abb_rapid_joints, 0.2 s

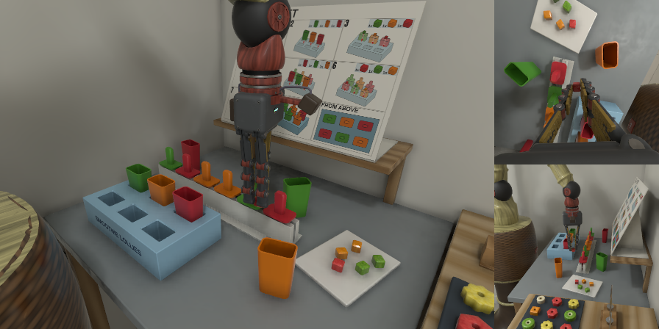R joints 24 5 40 102 -1 33 -122, 463 -192 131, 1 -1 -100, -99 -16 0, 17. Torso joints 247. Camera 74 -431 394, 75 51 -42, 57 -82 1
MoveAbsJ [23.7,4.5,39.7,102.2,-0.9,32.6,-122.3], vmax, fine, tool0;
g_MoveTo 16.9;
Set_torso [247.4];

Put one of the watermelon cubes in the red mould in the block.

MoveAbsJ [18.5,-0.4,39.8,107.1,0.1,33.2,-111.7], vmax, fine, tool0;
g_MoveTo 16.6;
